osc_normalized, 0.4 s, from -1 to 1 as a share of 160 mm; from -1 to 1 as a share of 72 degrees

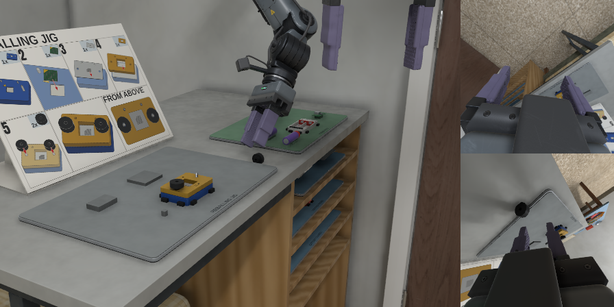R 101 -281 58, 63 -8 -77, 46 84 28, 34. L 386 17 285, 0 -2 -100, 60 -80 1, 94. Camera 1027 178 382, -83 -46 -32, -49 87 0

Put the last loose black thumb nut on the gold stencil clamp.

[-0.137, 0.016, -0.022, -0.219, -0.025, 0.248, 0.28, 0.000, 0.000, 0.000, 0.000, 0.000, 0.000, -1.00]
